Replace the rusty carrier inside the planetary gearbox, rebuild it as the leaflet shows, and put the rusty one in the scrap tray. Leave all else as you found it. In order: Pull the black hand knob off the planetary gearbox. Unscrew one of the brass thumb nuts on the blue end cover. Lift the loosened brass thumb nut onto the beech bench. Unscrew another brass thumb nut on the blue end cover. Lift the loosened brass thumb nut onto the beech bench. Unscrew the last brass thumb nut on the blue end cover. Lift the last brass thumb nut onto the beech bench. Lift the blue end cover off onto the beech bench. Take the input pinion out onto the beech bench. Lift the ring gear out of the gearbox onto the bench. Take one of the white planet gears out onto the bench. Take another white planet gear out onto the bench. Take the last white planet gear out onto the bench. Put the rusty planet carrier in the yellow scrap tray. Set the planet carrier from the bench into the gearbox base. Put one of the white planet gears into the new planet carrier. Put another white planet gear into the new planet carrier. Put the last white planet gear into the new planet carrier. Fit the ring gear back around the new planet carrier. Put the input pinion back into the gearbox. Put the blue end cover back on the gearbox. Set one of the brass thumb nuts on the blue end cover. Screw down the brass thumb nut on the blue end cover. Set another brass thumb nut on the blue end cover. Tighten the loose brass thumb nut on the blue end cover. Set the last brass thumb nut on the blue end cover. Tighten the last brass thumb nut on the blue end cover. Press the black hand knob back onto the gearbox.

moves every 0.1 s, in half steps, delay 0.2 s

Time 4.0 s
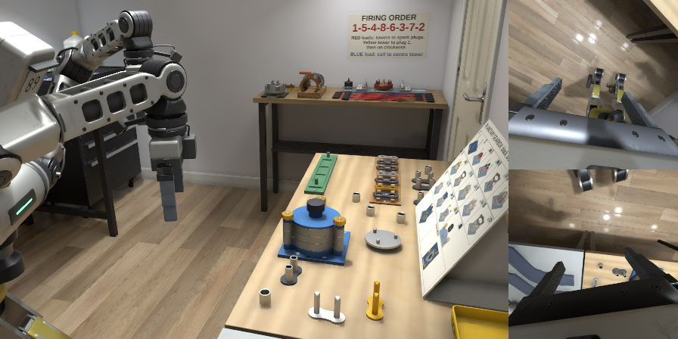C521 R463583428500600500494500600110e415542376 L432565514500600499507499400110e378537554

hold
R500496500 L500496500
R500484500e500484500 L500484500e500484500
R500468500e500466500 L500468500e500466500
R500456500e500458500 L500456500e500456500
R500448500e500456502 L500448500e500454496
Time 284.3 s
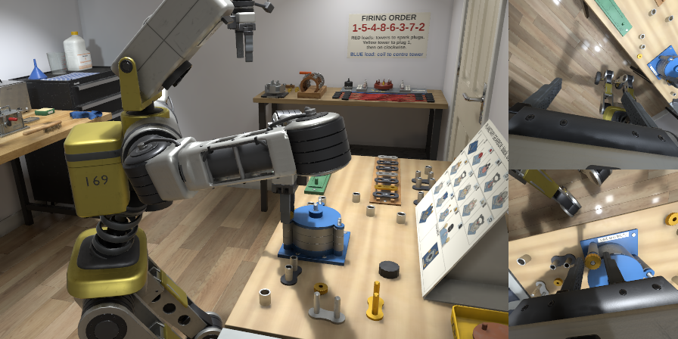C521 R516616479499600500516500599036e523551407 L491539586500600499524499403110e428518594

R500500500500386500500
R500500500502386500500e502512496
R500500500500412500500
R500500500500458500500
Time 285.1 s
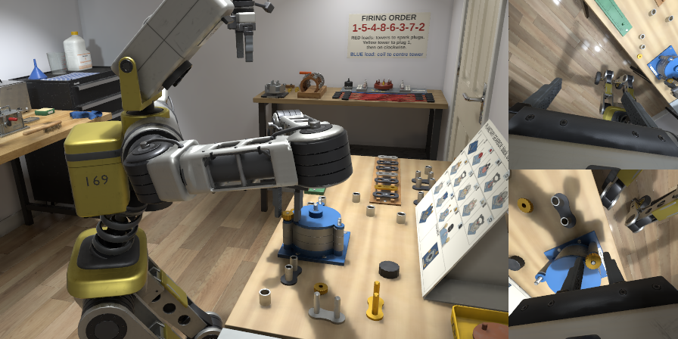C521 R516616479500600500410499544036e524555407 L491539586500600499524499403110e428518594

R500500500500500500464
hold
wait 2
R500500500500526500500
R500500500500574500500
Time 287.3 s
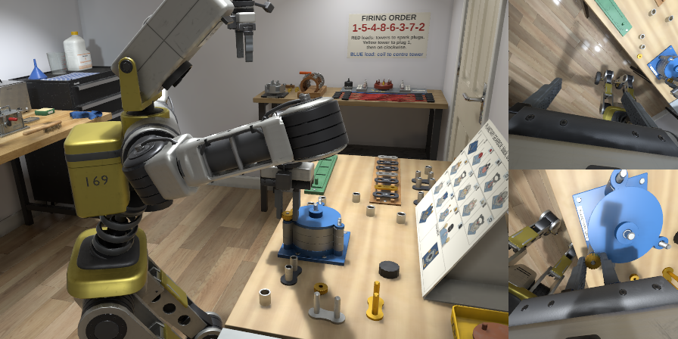C521 R516617478500600500592500460026e521544409 L491539586500600500524500403110e428518594

R500500502500614500500e494480502
R500500502500614502500
R500500502500616502500
R500500500500616500500e490476507
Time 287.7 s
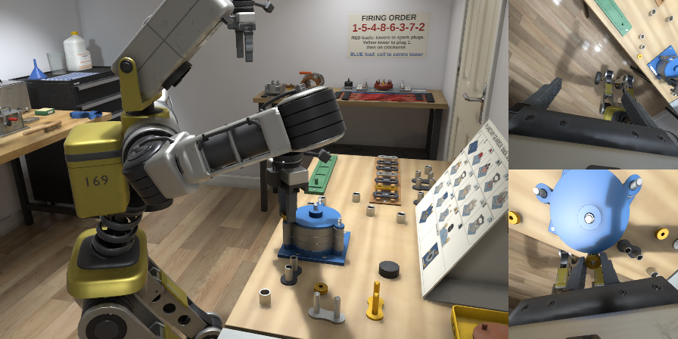C521 R516617478500600500528500404026e520541410 L491539586500600499524499403110e428518594

R500500500500616500500
R500500500500616500500
R502500500500592500500
R500498500500546500500
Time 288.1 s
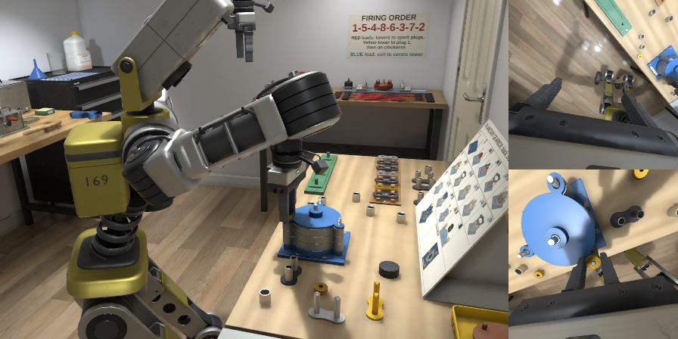C521 R516617479500600500446500416027e518536411 L491539586500600499524499403110e428518594

hold
hold
R500498500500502500514
hold
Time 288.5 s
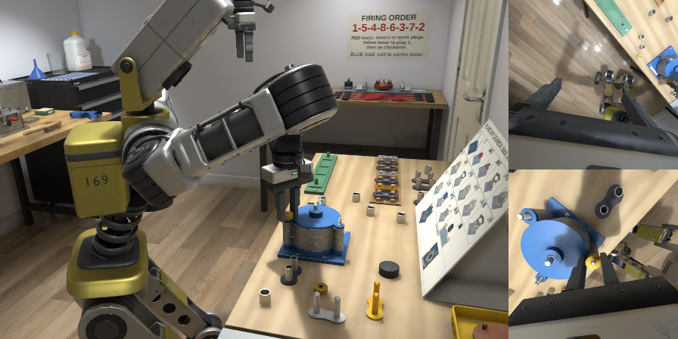C521 R516617478500600500417500445027e517534412 L491539586500600499524499403110e428518594

hold
R500500500
R500498500
R500486500
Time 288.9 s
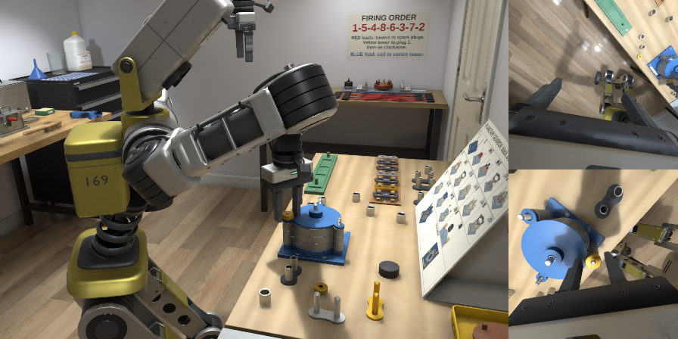C521 R516616479500600500416500446040e517534412 L491539586500600499524499403110e428518594

R500472504500496500500
R503468514500482500500
R506472528500464500500e502492522
R510486547500442500500e513500543
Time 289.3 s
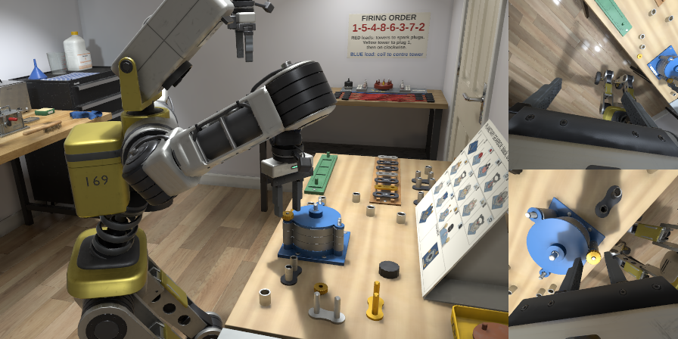C521 R516612479500600501418500443040e517533411 L491539586500600499524499403110e428518594

R511500565500426500500
R514512581500420500500
R517518593500418500500
R518524599500416500500
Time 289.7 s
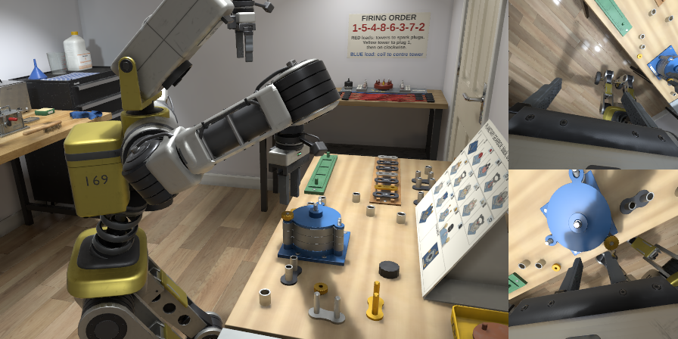C521 R518610489500600500446500416040e519534420 L491539586500600500524499403110e428518594

R518528599502416500500
R517534593502416498500
R516542583502416498500
R513548565502418498500
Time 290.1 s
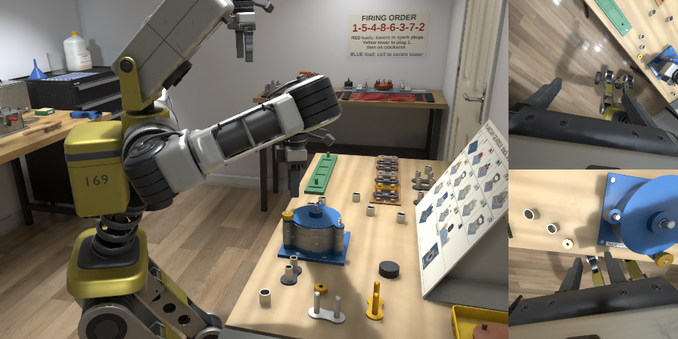C521 R522616513499600500514500401040e524543440 L491539586500600500524500403110e428518594

R510552547502424500500
R506550528500444500500
R503540512500464498500
R502522504502482498500
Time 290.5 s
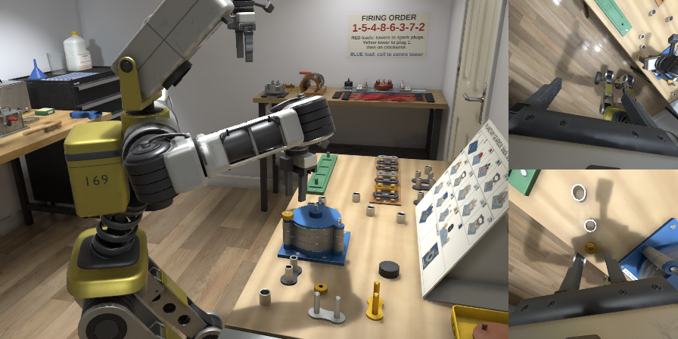C521 R524625525499600500563500422040e525554455 L491539586500600500524499403110e428518594

hold
hold
R500500500500500500500
hold
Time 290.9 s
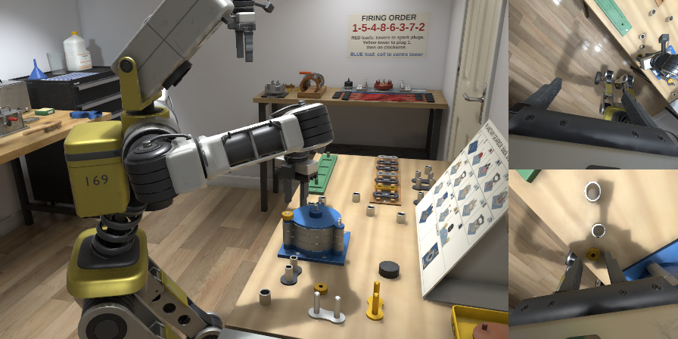C521 R525631527500600500575500434040e525558457 L491539586500600499524499403110e428518594

R500502500
R500516500
R500530500
R500534500
R500530500
R500516500
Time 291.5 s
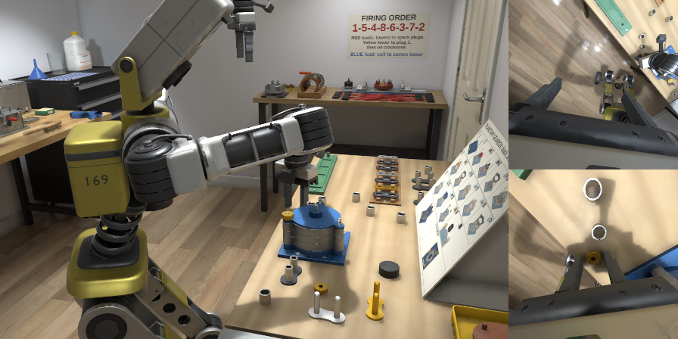C521 R525635527500600500575500434040e525559457 L491539586500600499524499403110e428518594

R500504500
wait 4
R502502500
hold
hold
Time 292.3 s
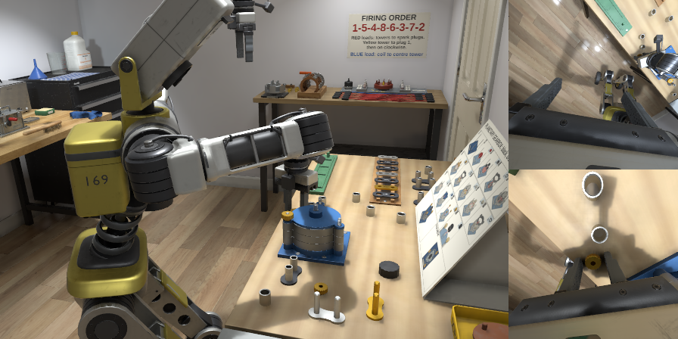C521 R525638527500600500575500434040e525562458 L491539586500600499524499403110e428518594

hold
R500500500500500500460
hold
hold
hold
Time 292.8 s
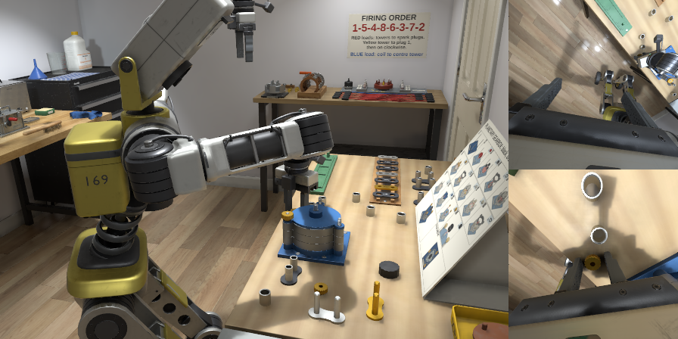C521 R525638527500600500575500434032e525562458 L491539586500600499524499403110e428518594

R498494500
R498484500
R500472500500494500500
R502462498500482500500
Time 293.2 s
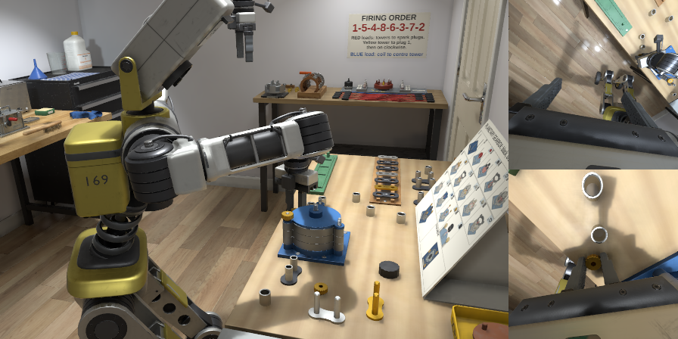C521 R525637527500600500575500434027e525562458 L491539586500600499524499403110e428518594

R504454494500466500500
R503446488500446500500
R506440477500428500500
R511440467500414500500e505472459
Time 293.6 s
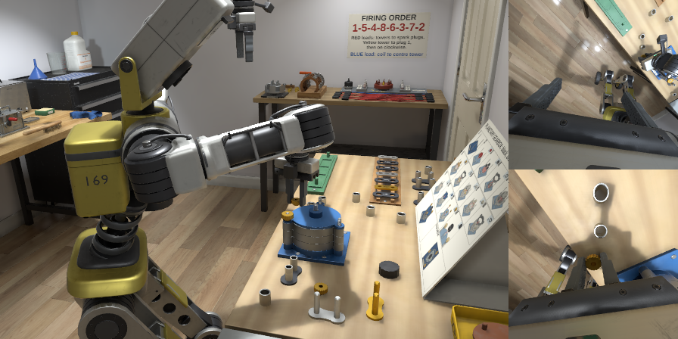C521 R525628526500600500587500450027e525558456 L491539586500600499524499403110e428518594

R517444457500408500500e506476449
R518448446500406502500e508484443
R521456436498404500500e507488435
R525464430498404500500e505494431
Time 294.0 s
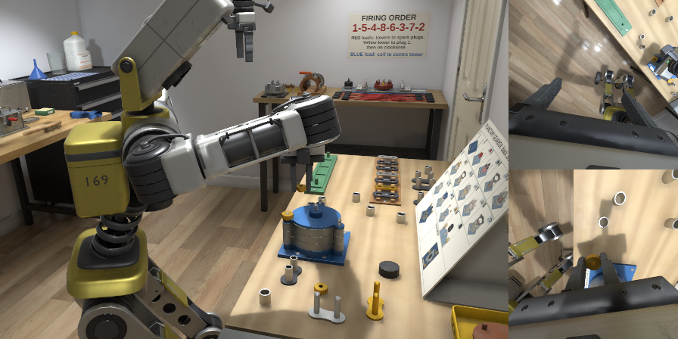C521 R528615517500600500599500514027e526552447 L491539586500600499524499403110e428518594

R524472426500404500500e502498428
R524478424500404500500
R526484424500404500500
R526488424498404500500
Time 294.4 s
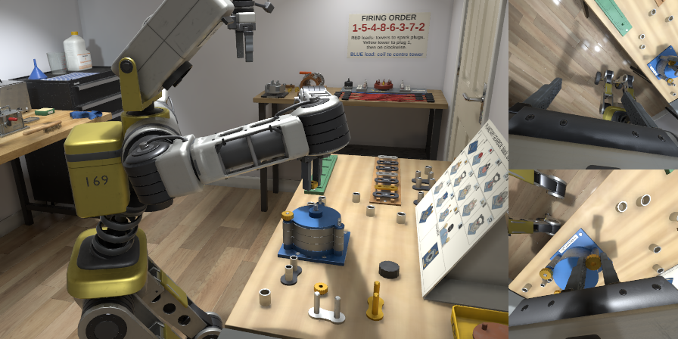C521 R533608502500600500565499576027e527551432 L491539586500600499524499403110e428518594

R526492424498404500500
R526494424500404500500
R525498430500404500500
R521502440498408500500e486510453
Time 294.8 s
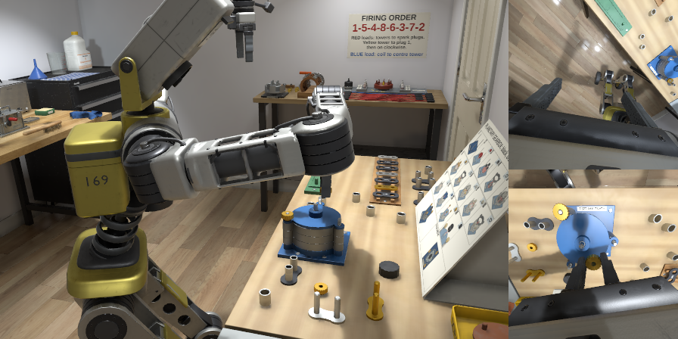C521 R538605487500600500506500600027e526553416 L491539586500600499524499403110e428518594

R516510453498420500500e487508463
R511516465500436500500
R506522477500456500500
R503520488498476500500
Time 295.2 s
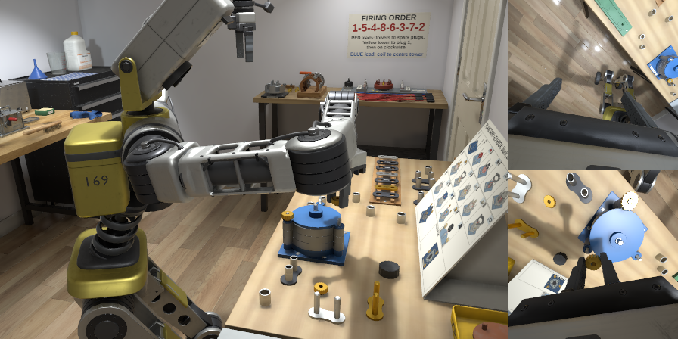C521 R543607472500600500438500578027e523556404 L491539586500600499524499403110e428518594

R502516496498490500500
hold
hold
hold
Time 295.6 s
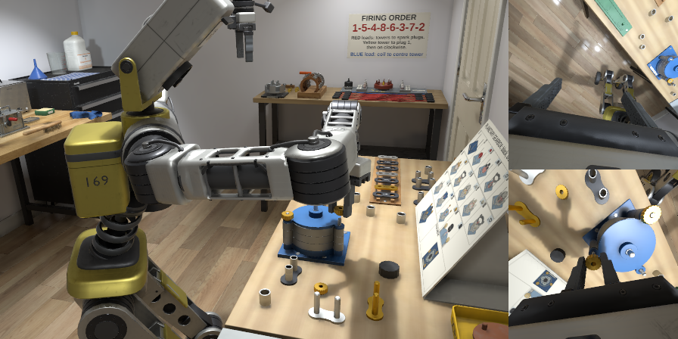C521 R544611470500600499426500567027e522559401 L491539586500600499524499403110e428518594

R500506502502500498500
R500514502
R500514500502500500500
R500510500
R500510500
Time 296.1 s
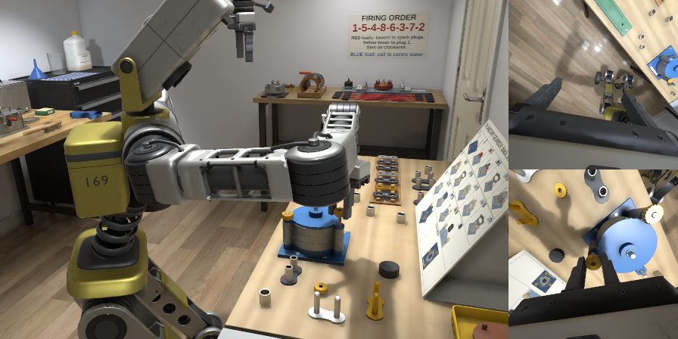C521 R544612470501600500426500567027e522560401 L491539586500600499524499403110e428518594

R500512500
R500512500
R500510500
hold
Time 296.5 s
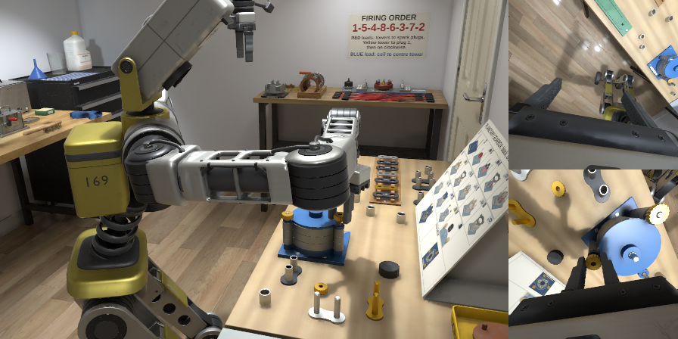C521 R544615470500600501426500567027e522561401 L491539586500600499524499403110e428518594

hold
R500502502500548500500
R500502502500598500500
R500502500500614500500e500494502
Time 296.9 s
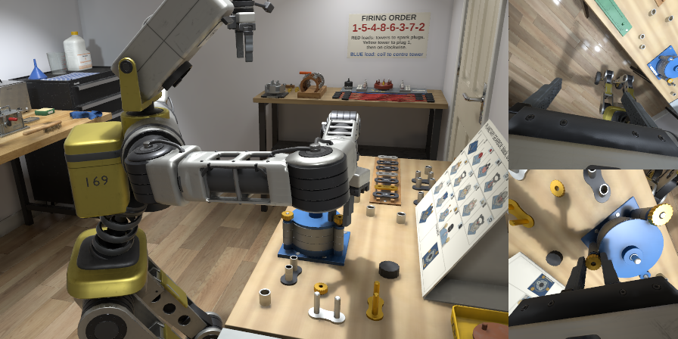C521 R544616470500600501426500567027e522562401 L491539586500600499524499403110e428518594

R502502500500614502500
R502502500500614502500
R502502500500616500500e498490498
R502502500502616500500
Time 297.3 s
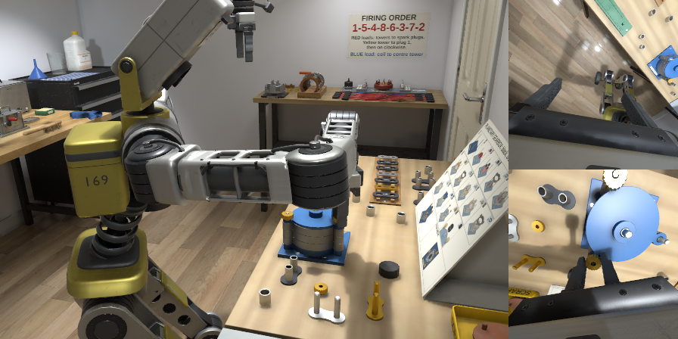C521 R544616470500600500495500600027e522561401 L491539586500600499524499403110e428518594

R502502498502614500500
R502502498502614500500
R500502498500616500500e498492496
R500502498500616500500
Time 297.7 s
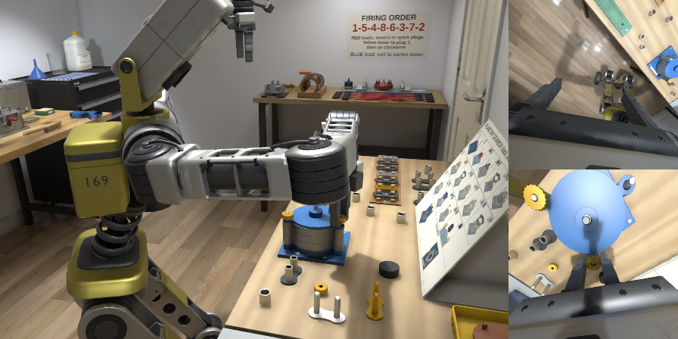C521 R544616470500600500574499568027e522560401 L491539586500600499524499403110e428518594

R500502498500616502500
R500502498502614502500
R498502498502614500500e498490500
R498502498500616502500
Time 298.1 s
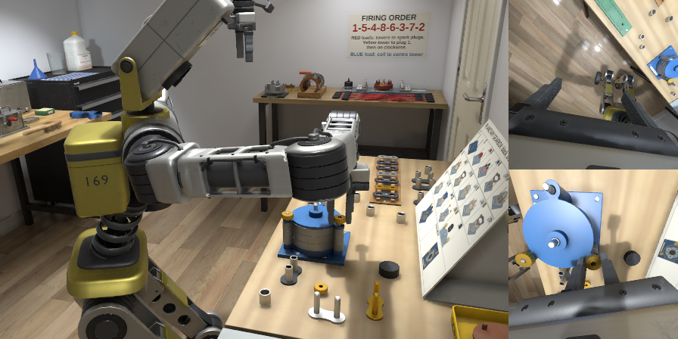C521 R544616470501600500599500486027e522558401 L491539586500600499524499403110e428518594

R498502498500616502500
R498502498500614502500
R496502498500614502500e498490500
R496502498502614502500
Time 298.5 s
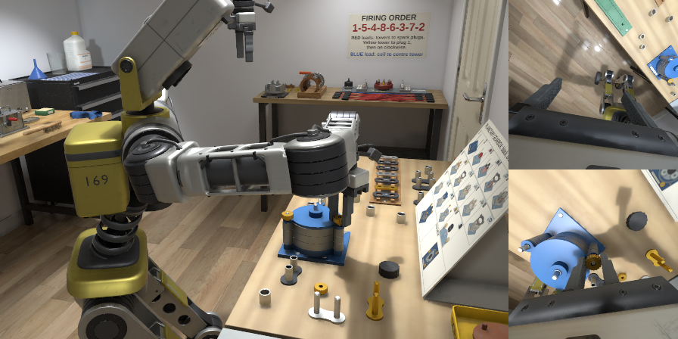C521 R545616470501600501553500415027e522557401 L491539586500600499524499403110e428518594

R496502500502614502500
R496502500502616502500
R496502500502616502500e498490500
R496502500502614502500
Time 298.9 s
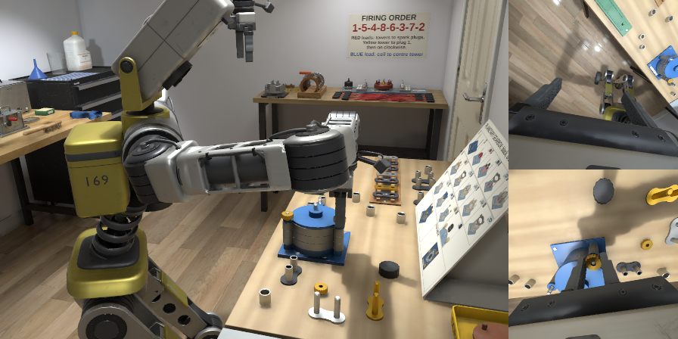C521 R545616470501600500469500405027e522555402 L492539586500600499524499403110e428518594

R498502500502606502500
R498502502502566502500
R498502502502522500500
hold
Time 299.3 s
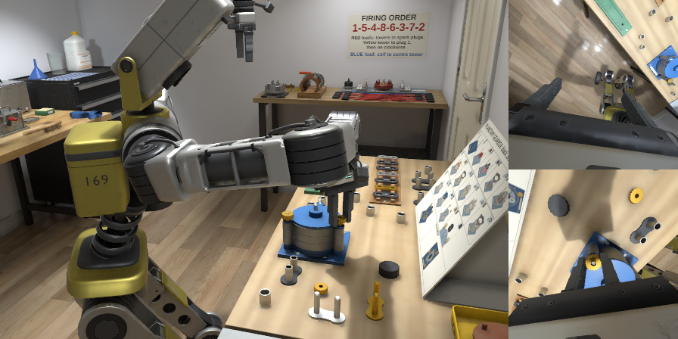C521 R544616470501600500412501452027e521553402 L491539586500600499524499403110e428518594

hold
R498502502502500500510
R498502502502500500509
hold
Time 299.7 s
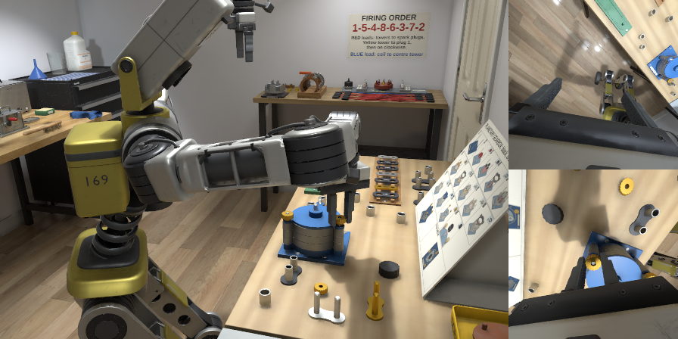C521 R544616470501600500404501471027e521553402 L491539586500600499524499403110e428518594

hold
R500500500500490500500
R500498500500450500500
R500498500500408500500e500502500
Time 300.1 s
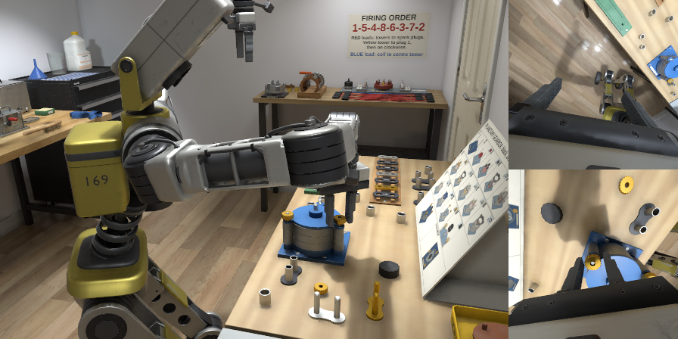C521 R544616470501600501405501470036e521553402 L491539586500600499524499403110e428518594

R500498500500390500500
R500500500500386498500
R500500500500386498500
R500500500500386500500
